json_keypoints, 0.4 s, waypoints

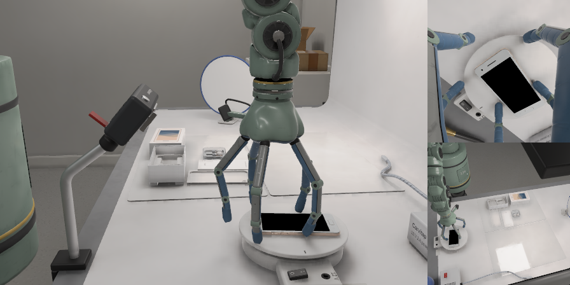R 363 -408 56, 0 0 -100, 64 -77 0, 121, tips 0 -66 192, 64 -21 191, 39 54 192, -39 54 192, -64 -21 191. Camera -144 -754 368, 70 65 -29, 67 -74 -1
{"arm": {"points": [363.5, -408.0, 176.2, 318.4, -353.9, 56.2, 408.0, -462.6, 56.1], "thumb": [0.0, -66.0, 191.7], "index": [63.8, -20.7, 191.3], "middle": [39.2, 54.0, 191.6], "ring": [-39.5, 54.3, 191.6], "little": [-63.6, -20.7, 191.4]}}

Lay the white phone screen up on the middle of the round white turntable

{"arm": {"points": [363.6, -408.0, 207.9, 313.8, -348.1, 87.9, 412.8, -468.4, 87.9], "thumb": [0.0, -73.7, 191.7], "index": [70.3, -22.7, 191.3], "middle": [43.2, 59.5, 191.6], "ring": [-43.5, 59.8, 191.6], "little": [-70.2, -22.7, 191.4]}}
